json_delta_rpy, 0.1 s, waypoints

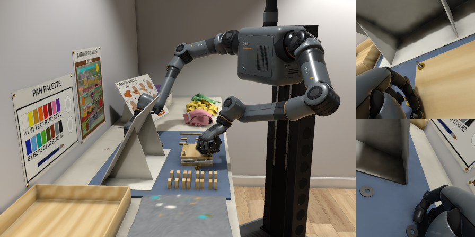R 583 -357 8, 1 0 -100, 93 36 0, 15, tips 17 24 107, 26 68 109, 6 44 75, -13 40 66. L 428 81 53, -1 2 -100, -99 13 1, 5, tips 17 -30 107, 25 -58 108, 6 -44 66, -13 -42 59. Base. Camera 1154 1179 557, -46 -85 -26, -88 48 -2

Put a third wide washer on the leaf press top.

{"right": {"position": {"x": -0.3, "y": 0.6, "z": -3.5}, "rotation": {"roll": -0.3, "pitch": 0.2, "yaw": 0.4}, "grip": 0.15, "thumb": {"thumb_x": 1.0, "thumb_y": 1.0, "thumb_z": 0.0}, "index": {"index_x": 0.2, "index_y": 0.8, "index_z": 0.6}, "middle": {"middle_x": 0.0, "middle_y": 0.0, "middle_z": -0.7}, "ring": {"ring_x": -0.1, "ring_y": 0.0, "ring_z": 0.1}}, "left": {"position": {"x": 0.4, "y": 0.1, "z": -1.8}, "rotation": {"roll": 0.0, "pitch": 0.0, "yaw": 0.1}, "grip": 0.00, "thumb": {"thumb_x": 0.8, "thumb_y": -3.4, "thumb_z": -1.4}, "index": {"index_x": 0.1, "index_y": 2.2, "index_z": -0.8}, "middle": {"middle_x": 0.0, "middle_y": 0.0, "middle_z": 0.1}, "ring": {"ring_x": 0.2, "ring_y": 0.2, "ring_z": 0.1}}, "base": {"forward": -0.1, "left": 0.0, "turn_left": 0.1}}
